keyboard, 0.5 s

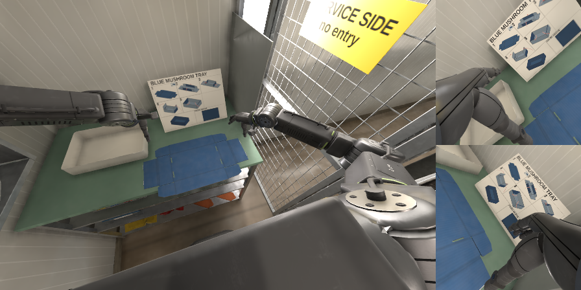R 95 525 472, -11 99 11, -69 -16 71, 81, tips 13 -10 103, 18 89 104, 3 90 105, -11 90 102, -24 88 86. L -262 407 364, 0 100 0, 29 0 -96, 81, tips 13 11 103, 21 -114 89, 4 -129 85, -13 -115 88, -31 -101 75. Base. Camera 701, 0 81 58, 100 0 0

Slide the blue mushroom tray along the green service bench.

R> a58 f33 s24 k4 e8 l3 x25 thumb 0 17 1 index 0 -17 1 middle 0 -18 0 ring 0 -17 0 little 0 -10 5 L> d29 f42 s21 k4 e5 l1 index 1 -1 0
